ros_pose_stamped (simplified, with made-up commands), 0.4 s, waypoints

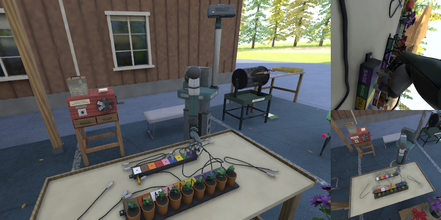R 547 234 58, 82 -19 -54, 23 97 0, 2, tips 18 34 107, 18 56 109, 7 46 62. Base. Camera 1363 613 712, -77 -53 -37, -55 83 -5
pose: {position: {x: 0.5468, y: 0.2342, z: 0.0581}, orientation: {x: 0.105, y: 0.871, z: -0.054, w: 0.476}}
gripper: {position: 0.0022}
thumb: {thumb_x: 0.0177, thumb_y: 0.0336, thumb_z: 0.1066}
index: {index_x: 0.0185, index_y: 0.0558, index_z: 0.1088}
middle: {middle_x: 0.0067, middle_y: 0.0456, middle_z: 0.0623}
base: {forward: 0.0000, left: 0.0000, turn_left: 0.000}

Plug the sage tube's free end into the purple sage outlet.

pose: {position: {x: 0.5462, y: 0.2314, z: 0.0521}, orientation: {x: 0.104, y: 0.872, z: -0.056, w: 0.476}}
gripper: {position: 0.0000}
thumb: {thumb_x: 0.0198, thumb_y: 0.0536, thumb_z: 0.0936}
index: {index_x: 0.0235, index_y: 0.0338, index_z: 0.0918}
middle: {middle_x: 0.0067, middle_y: 0.0455, middle_z: 0.0624}
